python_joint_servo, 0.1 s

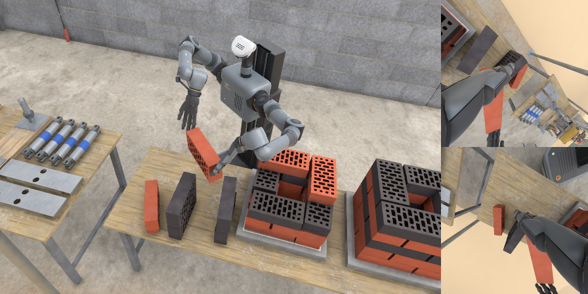R joints 134 33 -98 67 -62 64 34, 600 165 506, 85 44 -29, -26 -13 -96, 28, tips 58 103 74, 33 143 96, 6 153 102, -22 144 97. L joints 72 96 -52 63 -45 82 -66, 620 414 525, 60 -79 -9, -8 -17 98, 28, tips 58 -103 74, 33 -143 96, 6 -153 101, -23 -151 87. Torso joints 477. Base. Camera 1125 1105 1455, -44 -53 -72, -80 60 5
right.servo_j([2.334, 0.568, -1.704, 1.170, -1.079, 1.118, 0.600])
right.gripper.move(0.028)
right.move_thumb(0.058, 0.103, 0.074)
right.move_index(0.033, 0.143, 0.096)
right.move_middle(0.006, 0.153, 0.102)
right.move_ring(-0.022, 0.144, 0.097)
left.servo_j([1.255, 1.670, -0.906, 1.099, -0.794, 1.433, -1.157])
left.gripper.move(0.028)
left.move_thumb(0.058, -0.103, 0.074)
left.move_index(0.033, -0.143, 0.096)
left.move_middle(0.006, -0.153, 0.101)
left.move_ring(-0.023, -0.151, 0.087)
torso.move(0.477)
base.move(0.000, 0.000, 0.000)

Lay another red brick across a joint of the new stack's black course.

right.servo_j([2.342, 0.571, -1.700, 1.182, -1.080, 1.045, 0.722])
right.move_ring(-0.019, 0.117, 0.118)
left.servo_j([1.237, 1.678, -0.894, 1.148, -0.722, 1.398, -1.047])
left.move_index(0.033, -0.142, 0.097)
left.move_middle(0.006, -0.153, 0.102)
left.move_ring(-0.019, -0.116, 0.118)
base.move(-0.042, -0.002, 0.101)
